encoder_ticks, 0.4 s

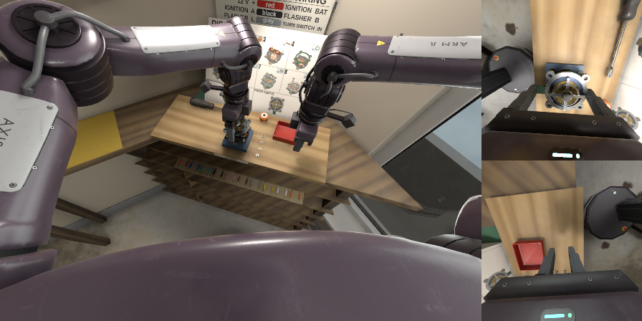R joints 111 48 -118 112 -74 8 85, 449 -219 105, 1 0 -100, -92 40 0, 26. L joints 103 -3 -115 65 -72 22 44, 543 -32 99, 0 0 -100, 91 -41 0, 98. Torso joints 755. Base. Camera 124 -9 589, 50 -4 -86, -9 -100 0
3316,2597,706,3318,1211,2143,3011,26,3217,2018,743,2786,1228,2298,2551,98,755,0,0,2048

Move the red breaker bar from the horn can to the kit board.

3281,2448,742,3207,1219,2177,3060,27,3244,2118,712,2839,1243,2308,2498,93,756,0,0,2048
